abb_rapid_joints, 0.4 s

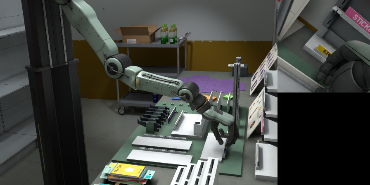R joints -15 31 51 14 -40 -18, 759 234 60, 9 7 -99, 89 44 11, 14, tips 19 40 148, 31 72 150, 9 72 150, -13 49 79. Torso joints 770. Base. Camera 1441 -954 705, -67 68 -30, 72 69 -5
MoveAbsJ [-14.8,31.3,51.1,13.5,-40.4,-18.1], vmax, fine, tool0;
g_MoveTo 13.7;
Set_thumb [19.1,39.6,148.3];
Set_index [30.6,72.5,149.6];
Set_middle [8.5,72.3,149.9];
Set_ring [-13.4,48.6,79.3];
Set_torso [770.4];
Set_base [0.0,0.0,0.0];

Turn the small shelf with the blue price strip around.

MoveAbsJ [-15.1,29.6,59.4,11.1,-48.1,-15.2], vmax, fine, tool0;
g_MoveTo 23.0;
Set_thumb [19.1,33.6,148.3];
Set_index [30.6,78.5,149.6];
Set_middle [8.5,78.3,149.9];
Set_ring [-13.4,48.5,79.7];
